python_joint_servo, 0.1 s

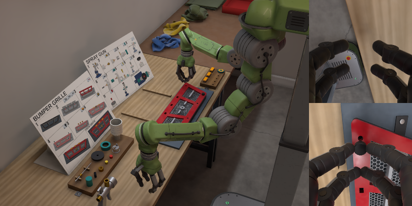R joints 15 0 40 57 139 120 -56, 508 -314 99, 0 0 -100, -100 0 0, 13, tips 19 -14 147, 18 15 147, -18 6 146, -18 -6 146. L joints 47 -9 37 77 131 133 -111, 346 480 117, 0 0 -100, 96 -27 0, 29, tips 18 23 146, 18 -23 146, -18 -23 146, -18 23 146. Torso joints 837. Base. Camera -100 1379 1209, 35 -74 -58, -91 -42 0
right.servo_j([0.264, -0.006, 0.706, 0.992, 2.428, 2.087, -0.976])
right.gripper.move(0.013)
right.move_thumb(0.019, -0.014, 0.147)
right.move_index(0.018, 0.015, 0.147)
right.move_middle(-0.018, 0.006, 0.146)
right.move_ring(-0.018, -0.006, 0.146)
left.servo_j([0.820, -0.161, 0.643, 1.351, 2.292, 2.315, -1.940])
left.gripper.move(0.029)
left.move_thumb(0.018, 0.023, 0.146)
left.move_index(0.018, -0.023, 0.146)
left.move_middle(-0.018, -0.023, 0.146)
left.move_ring(-0.018, 0.023, 0.146)
torso.move(0.837)
base.move(0.000, 0.000, 0.000)

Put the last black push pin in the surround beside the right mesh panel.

right.servo_j([0.265, -0.008, 0.705, 0.996, 2.433, 2.083, -0.975])
right.gripper.move(0.000)
right.move_thumb(0.019, -0.010, 0.146)
right.move_index(0.018, 0.010, 0.145)
right.move_middle(-0.018, 0.001, 0.144)
right.move_ring(-0.018, -0.001, 0.144)
left.servo_j([0.819, -0.161, 0.642, 1.351, 2.292, 2.315, -1.939])
left.gripper.move(0.030)
left.move_index(0.018, -0.024, 0.146)
left.move_middle(-0.018, -0.024, 0.147)
left.move_ring(-0.018, 0.024, 0.147)
